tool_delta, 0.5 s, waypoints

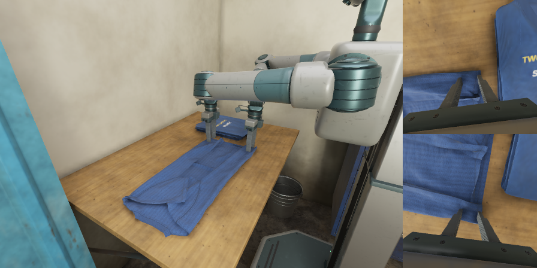R 253 513 978, -2 100 1, 52 0 86, 46. L 53 513 1094, 2 100 -2, 52 0 86, 46. Base. Camera 538, 0 41 91, 100 1 0

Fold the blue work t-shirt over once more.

R500500506 L500500508 B500500500
